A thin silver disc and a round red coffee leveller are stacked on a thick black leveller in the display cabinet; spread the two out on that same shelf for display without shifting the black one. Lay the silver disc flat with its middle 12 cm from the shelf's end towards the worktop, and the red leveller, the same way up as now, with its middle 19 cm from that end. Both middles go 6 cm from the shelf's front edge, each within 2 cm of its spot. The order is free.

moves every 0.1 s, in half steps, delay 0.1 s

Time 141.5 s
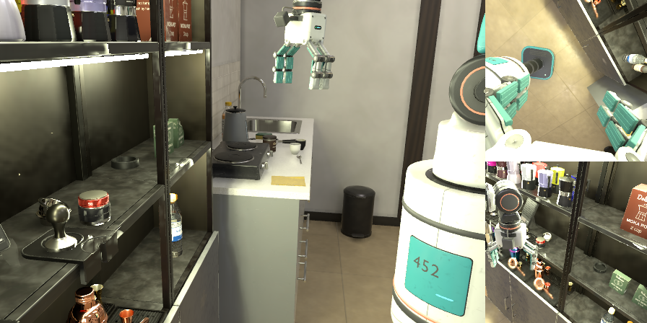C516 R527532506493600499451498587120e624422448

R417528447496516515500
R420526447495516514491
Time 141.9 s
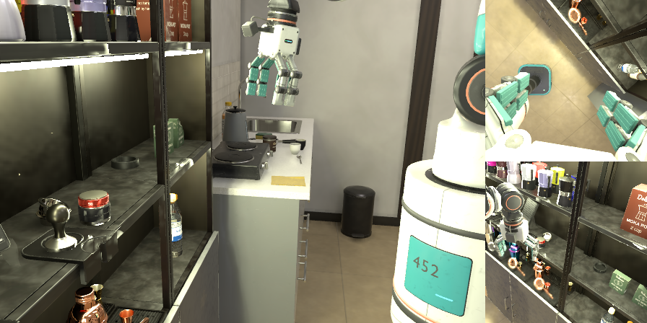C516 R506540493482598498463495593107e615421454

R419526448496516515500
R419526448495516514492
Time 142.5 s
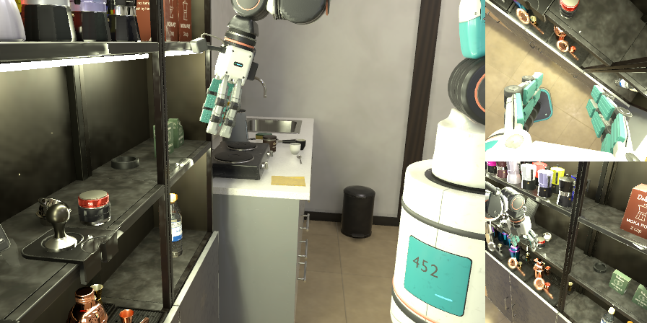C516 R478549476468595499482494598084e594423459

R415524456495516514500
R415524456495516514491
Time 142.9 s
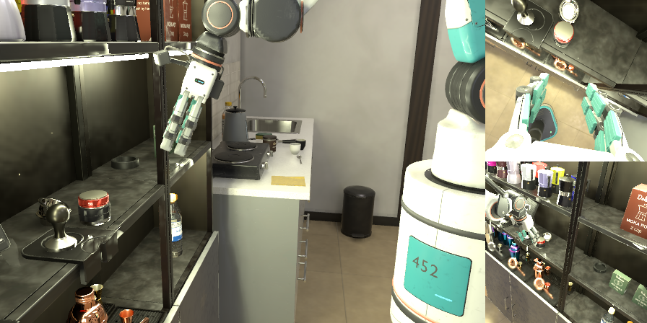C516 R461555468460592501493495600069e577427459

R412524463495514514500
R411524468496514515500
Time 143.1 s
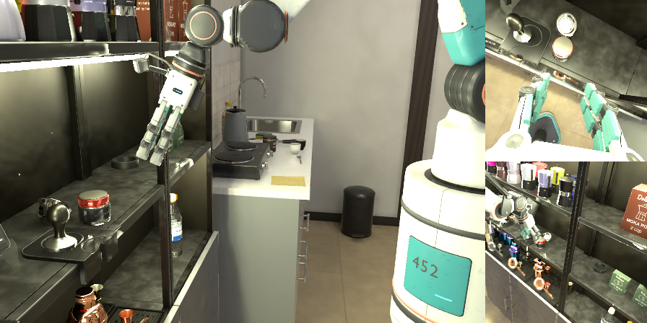C516 R451558463456590502499497600064e569430458

R417522474498514513500
R425518480497512510500
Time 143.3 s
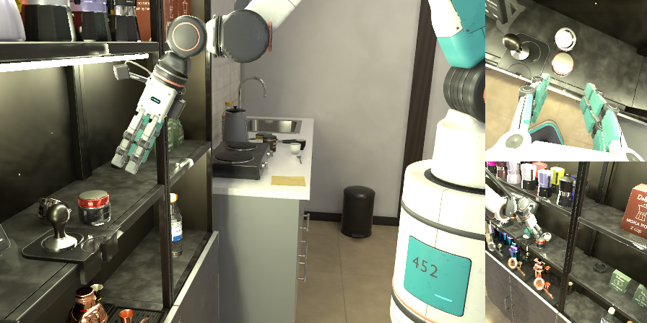C516 R441561460452588504504498600064e561434456

R438514488498512509500
R451510495498508509500
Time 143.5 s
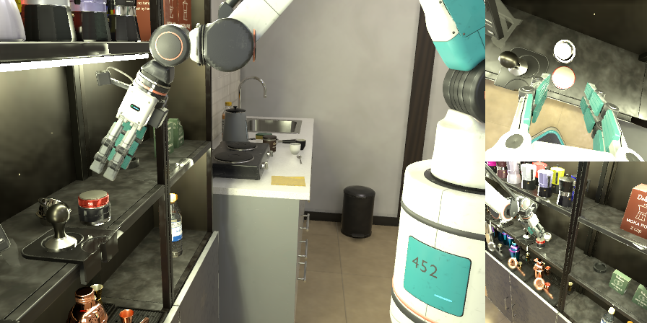C516 R433563459450586506509499600064e556438455

R466504499498506506500
R480500503
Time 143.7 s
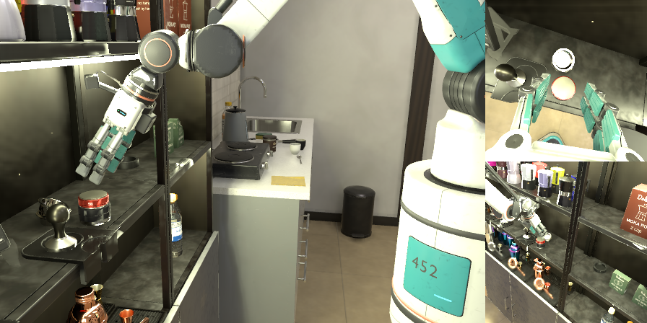C516 R429564459448585506512500599064e553440455

R492498501500502503500
hold
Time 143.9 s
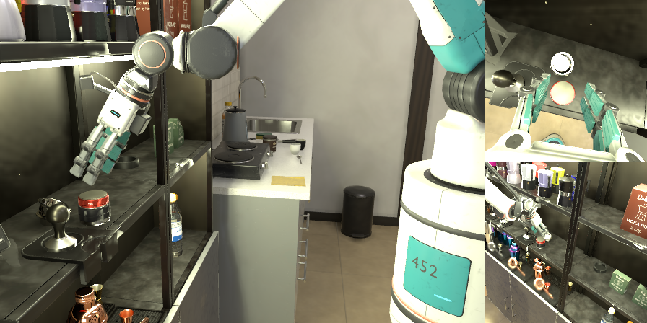C516 R427565459448585507512500599064e552440455

hold
hold
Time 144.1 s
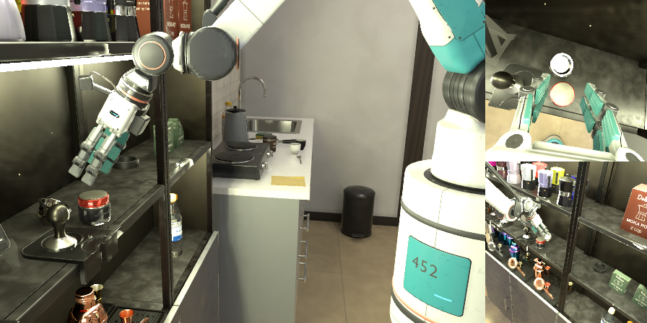C516 R427565459447585507512500599064e552440455

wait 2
R507494500
hold
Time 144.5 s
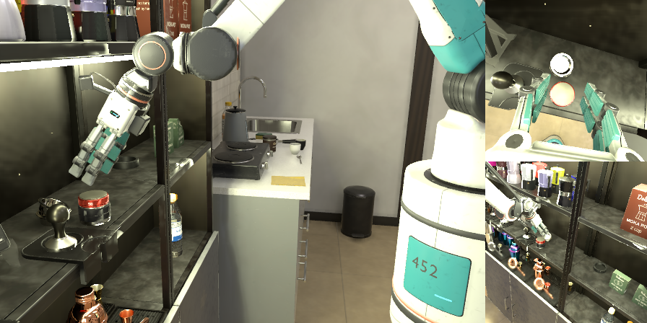C516 R427565459447585507512500599064e552440455

hold
hold
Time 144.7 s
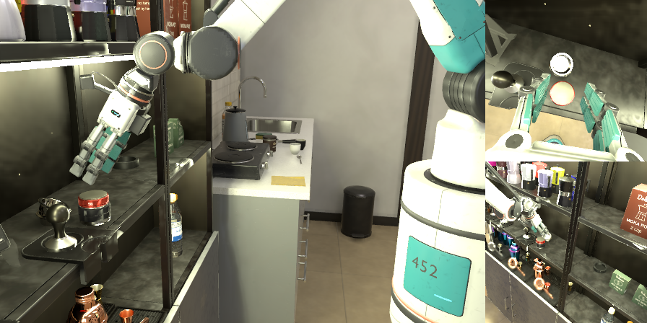C516 R428564459447585507512500599064e552440455

R490512500500500500491
R479526501
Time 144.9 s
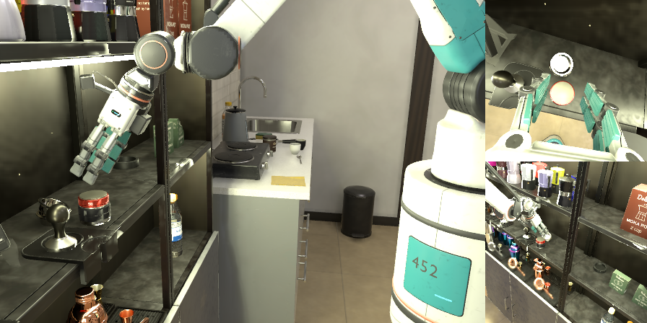C516 R427565459447585507512500599064e551441455

R479528501
R487520500
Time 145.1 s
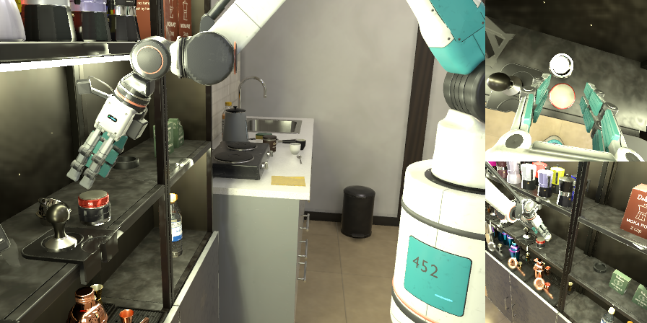C516 R424569459447585507512500599055e547444455

R497512500
R504508501
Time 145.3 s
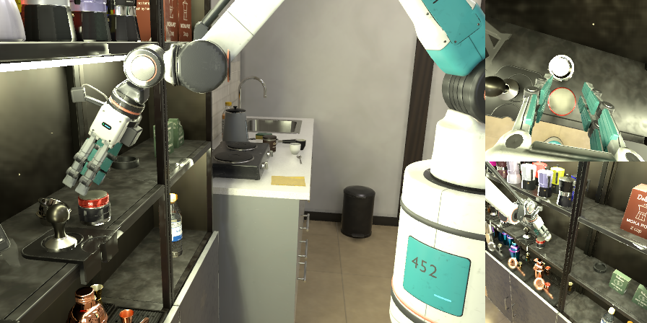C516 R423571459447585507512500599055e546445455

R504508501
R503506500
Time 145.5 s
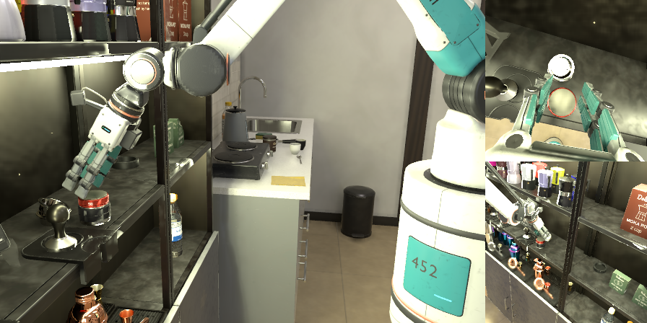C516 R423572460447585507512500599055e545446455

hold
hold
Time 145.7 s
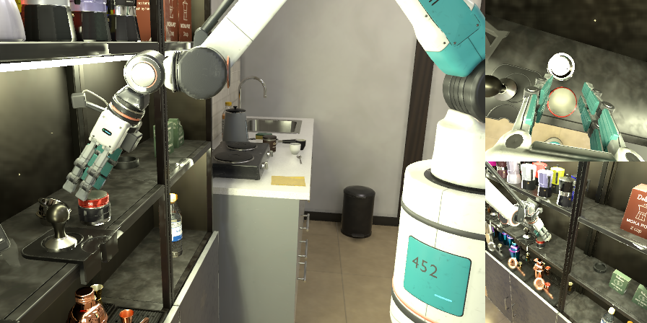C516 R423573460447585507512500599055e545446455

R503498500500500500493
hold
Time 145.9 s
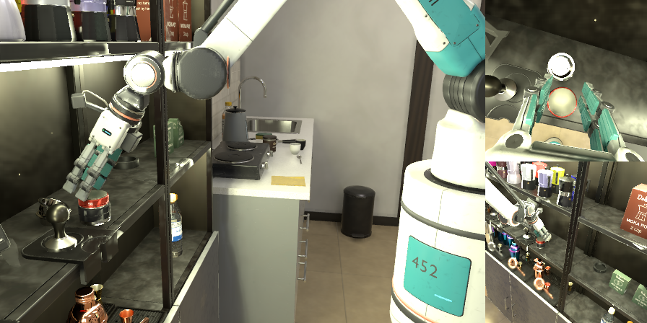C516 R423573460447585507512500599055e545446456

hold
hold
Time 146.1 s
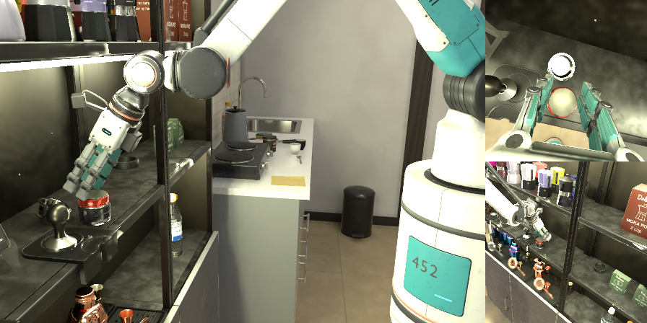C516 R423573459447585506512500599051e545446455

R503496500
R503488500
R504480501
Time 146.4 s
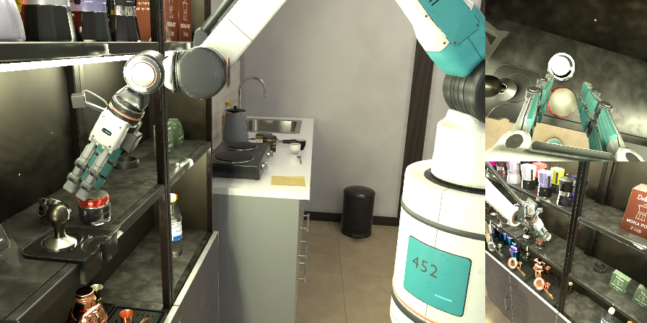C516 R423572460447585507512500599051e545446455

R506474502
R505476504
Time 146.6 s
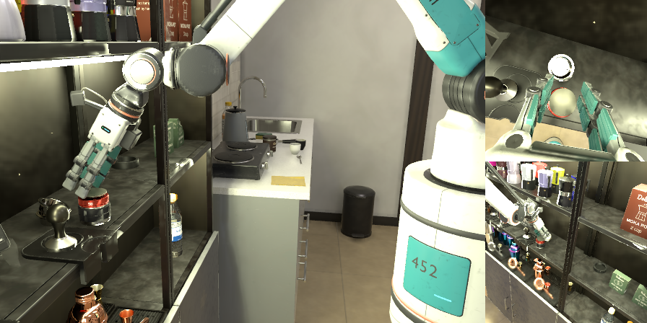C516 R423570460447585507512500599052e547444456

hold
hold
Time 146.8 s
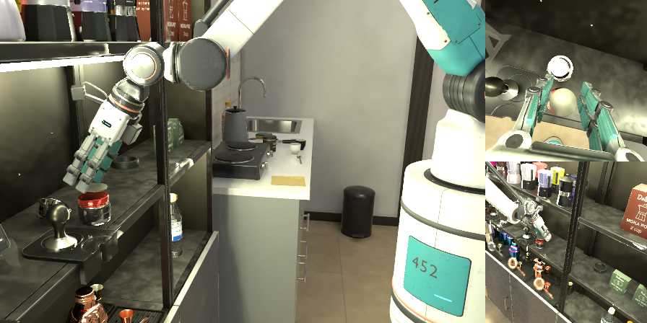C516 R423568460447585507512500599052e547444456

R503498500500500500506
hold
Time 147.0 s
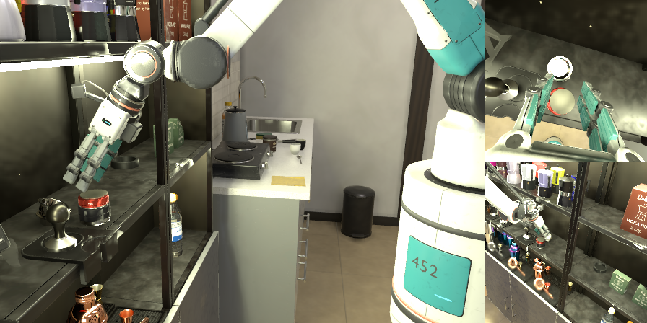C516 R423569460447585507512500599052e547444456

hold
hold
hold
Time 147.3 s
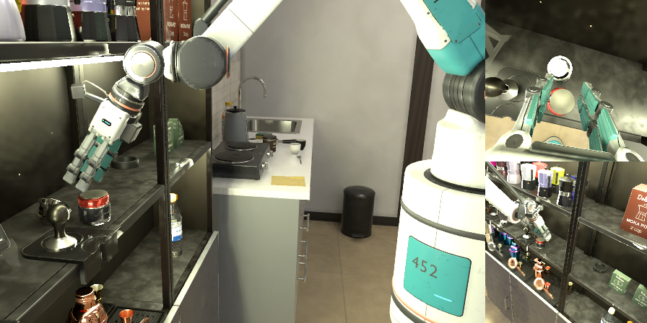C516 R423569460448585507512500599052e547444456

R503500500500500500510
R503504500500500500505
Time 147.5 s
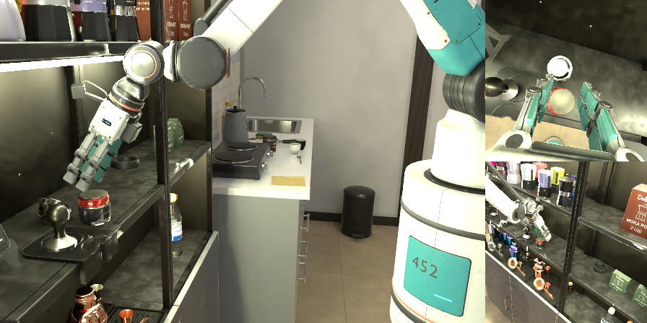C516 R423569460448585507512500599061e547444456

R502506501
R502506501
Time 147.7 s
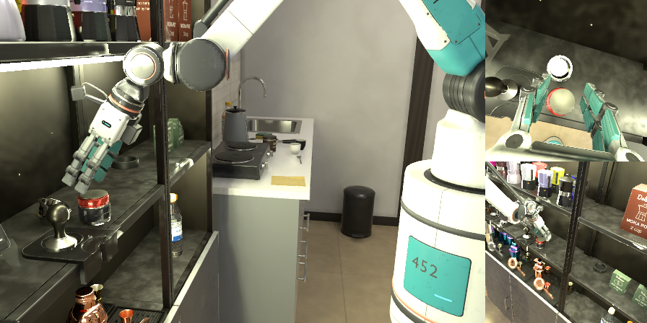C516 R423570460448585507512500599062e546445456

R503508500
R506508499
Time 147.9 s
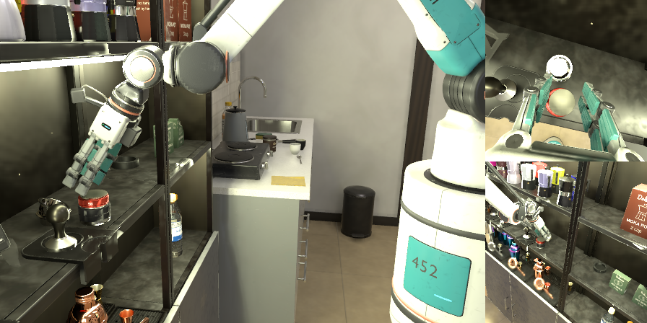C516 R423571460448585507512500599056e546445456

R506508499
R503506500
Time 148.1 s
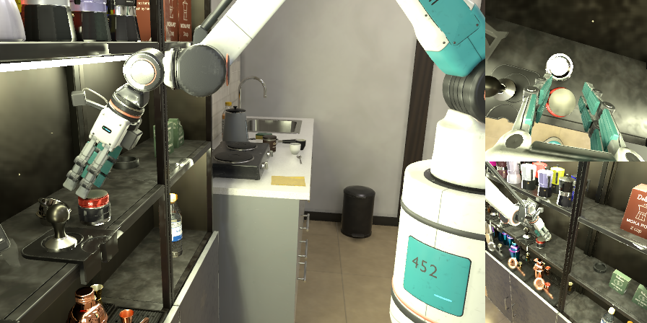C516 R423573460448585507512500599056e545446456

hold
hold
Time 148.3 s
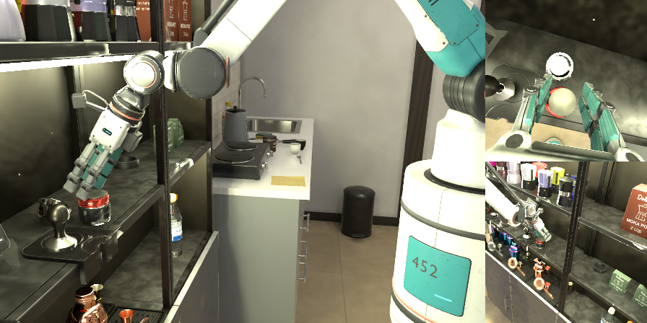C516 R423573460448585506512500599056e545446456

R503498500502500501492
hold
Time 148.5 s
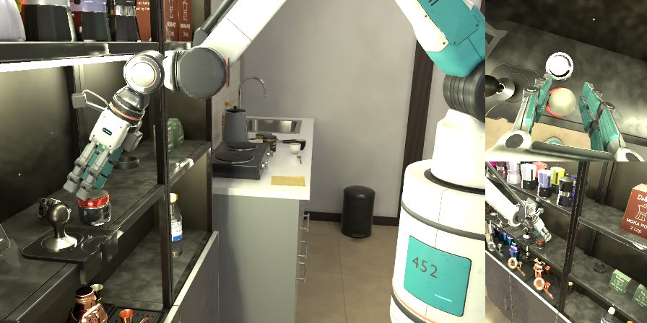C516 R423573460447585507512500599056e545446456

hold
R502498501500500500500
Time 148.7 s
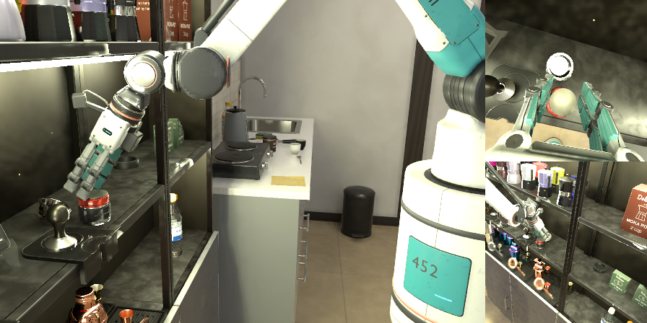C516 R423573460447585507512500599051e545446456

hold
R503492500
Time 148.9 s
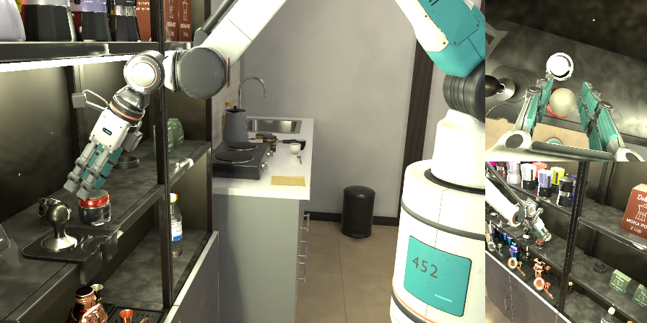C516 R423573460447585506512500599051e545446456

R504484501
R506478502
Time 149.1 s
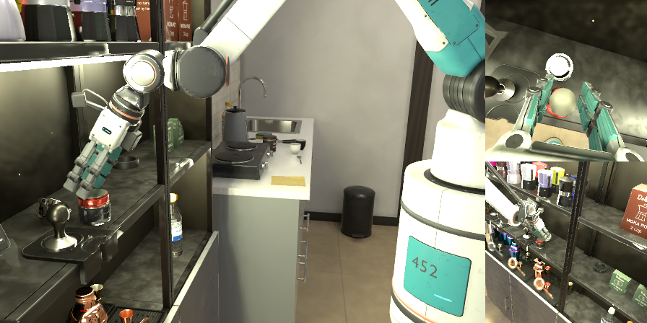C516 R423572461447585507512500599051e545445456

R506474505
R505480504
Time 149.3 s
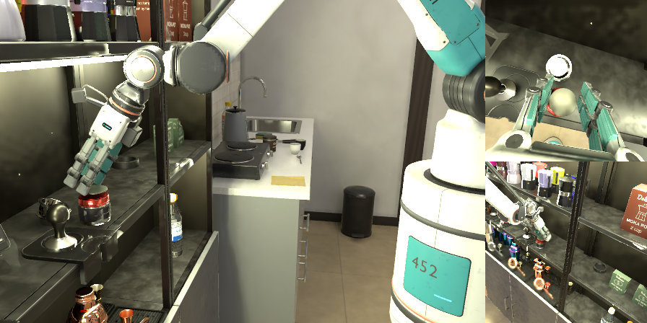C516 R423569461447585507512500599051e547444456

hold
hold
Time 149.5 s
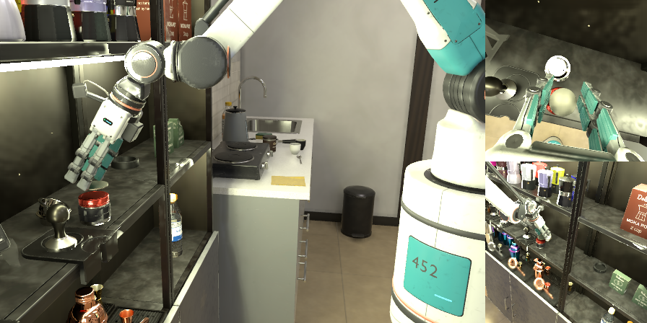C516 R423569461447585507512500599051e547444456

hold
R507496520
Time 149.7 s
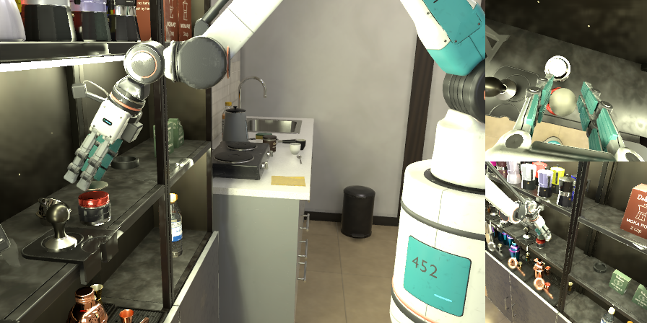C516 R423569462447585507512500599051e547444456

R512494544500502500500
R516494568
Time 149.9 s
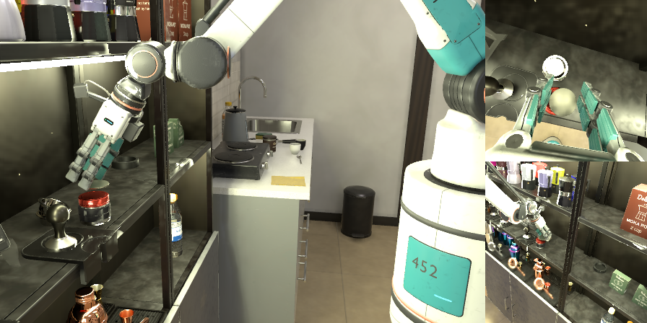C516 R424568466447585507513500599051e548443458

R520498580500504500500
R520504586
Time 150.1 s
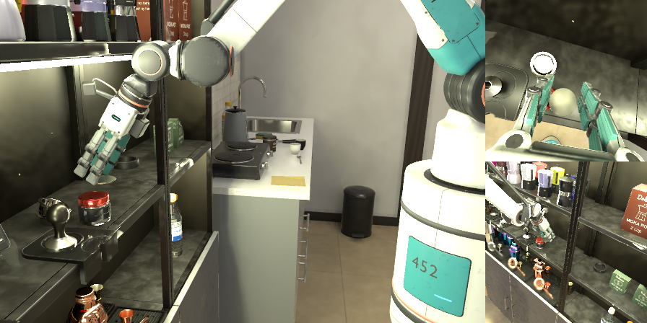C516 R425569475447585507514500599051e549443462

R519514585500504500500
R516530578500504500500
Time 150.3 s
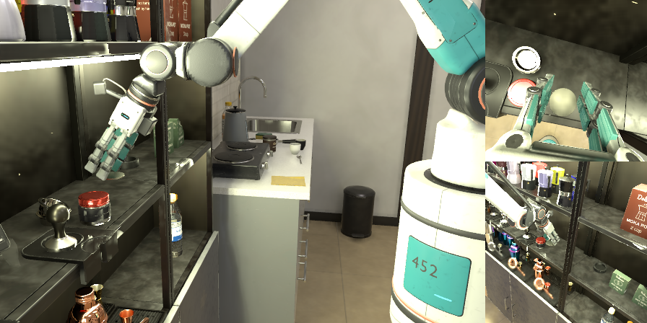C516 R428571487447585508516501599051e548444466

R516544565502504501500
R512548544
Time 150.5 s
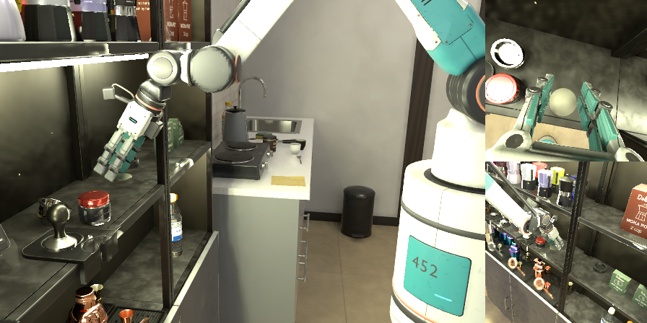C516 R429576492447584508516500599051e546446469

R509546522501502498500
R506536509
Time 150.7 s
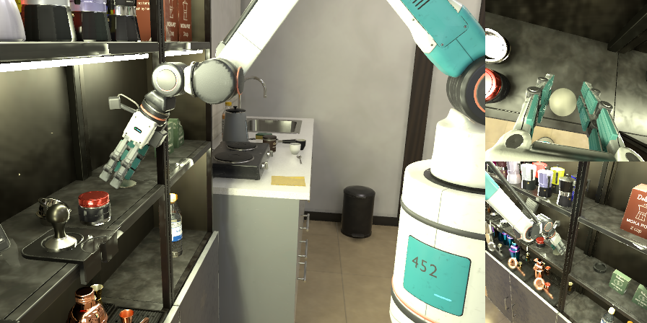C516 R429581495447584509517500599051e543450471

R505524504500502500500
R504514501
